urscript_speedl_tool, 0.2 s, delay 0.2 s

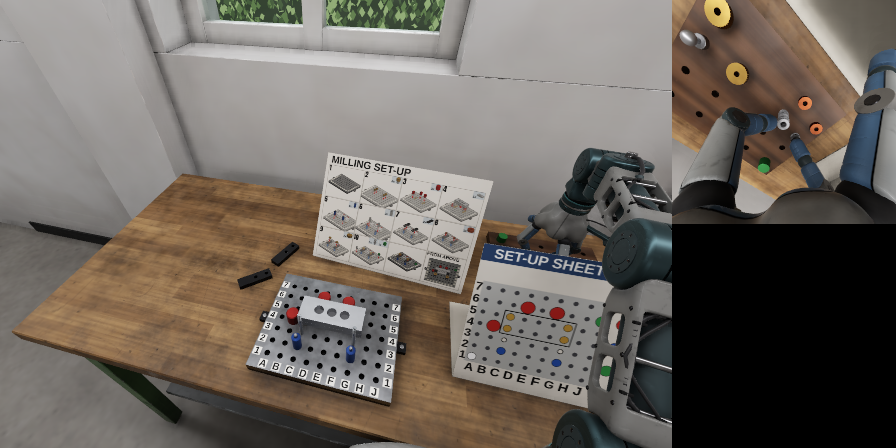R 522 595 521, -1 100 1, -97 -1 24, 32, tips 0 -26 158, 124 0 138, 0 25 158, -124 0 138. Base. Head 14 43. Camera 1553, 0 68 73, 100 0 0

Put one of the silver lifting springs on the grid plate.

speedl(in_tool([0.000, 0.001, 0.011, -0.01, 0.01, -0.02]), a=5)
rq_move(204)
set_thumb([0.000, 0.000, 0.000])
set_index([0.000, 0.000, 0.000])
set_middle([0.000, 0.000, 0.000])
set_ring([0.000, 0.000, 0.000])
set_base([0.000, 0.000, 0.00])
set_head([0.00, 0.00])
